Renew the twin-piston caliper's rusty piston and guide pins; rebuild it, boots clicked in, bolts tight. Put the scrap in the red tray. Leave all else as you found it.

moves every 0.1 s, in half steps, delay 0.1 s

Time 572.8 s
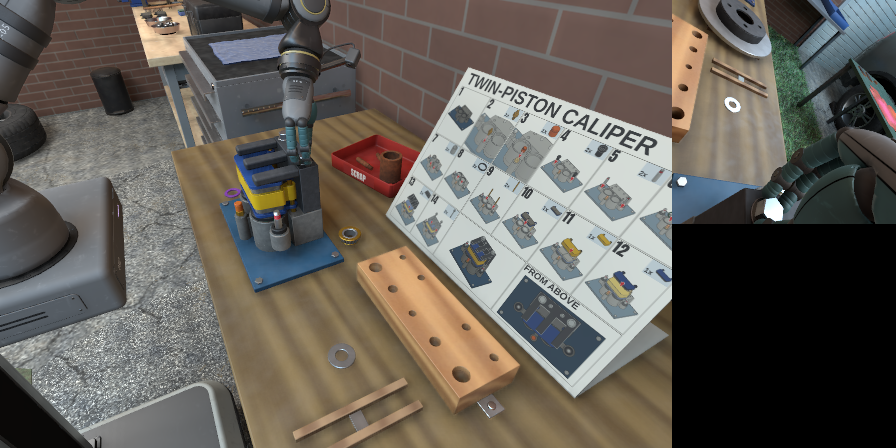C538 R486571387500600500481500402014t513524604i521549606m506552605e417503386

Rt502520493i498492496m499489496
Rt501516495i498494497m499491497
R500500500500506500500t501518494i498493497m499489496
R498500499500514500500t502520493i498492497m499487495
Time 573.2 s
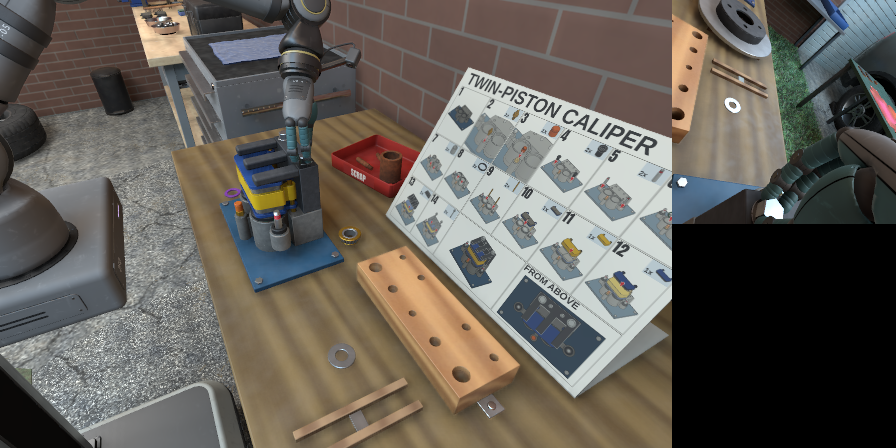C538 R486571387500600499480499402010t513527604i520548605m505551605e417503386

R498502499501526498500t503524490i498490496m499486493
R498502499501536498500t503527488i498489495m499484492
R498500499503546499500t504529485i497487494
R498500499502554501500t504530485i497486494m501485492
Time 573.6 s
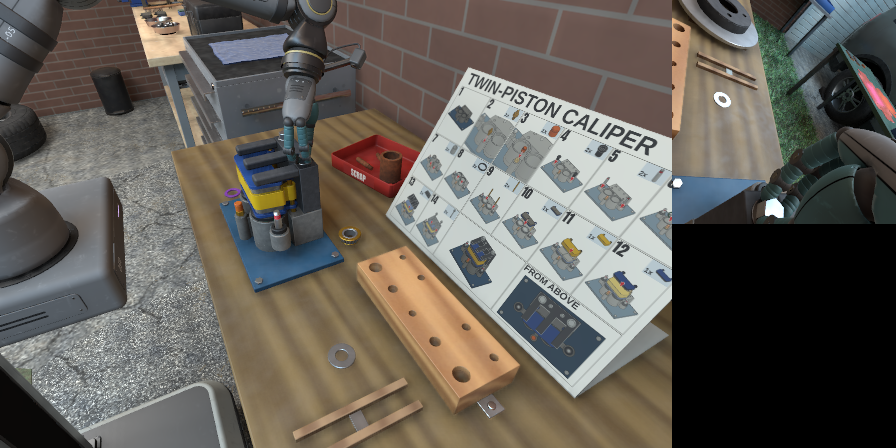C538 R486570387501600500466500406006t512528604i521548605m501545603e420506387

R499502497502558501500t505530485i496484493m503488494
R499502497500560500500
R500502496500562500500
R500500496500560500500
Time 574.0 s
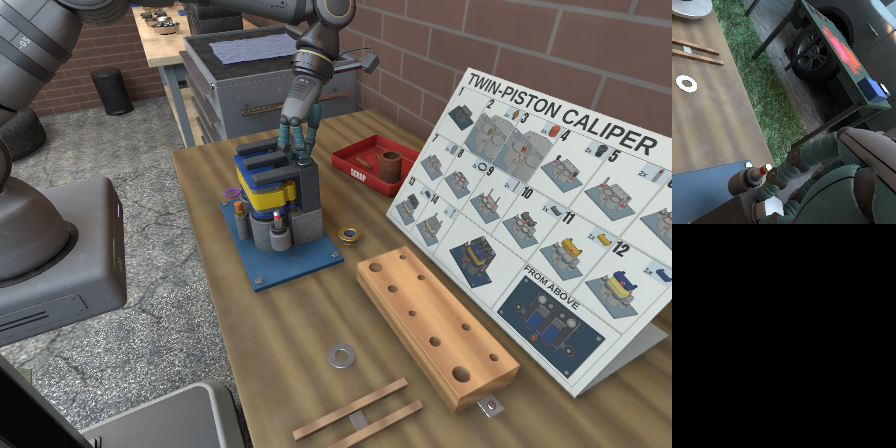C538 R486571387500600500440500420003t510530603i523545604m501545604e426511386

R500500496500544500500m503487493
Ri493489495m503491495
R497500492500512500500t508529485i493486494m501490495
hold
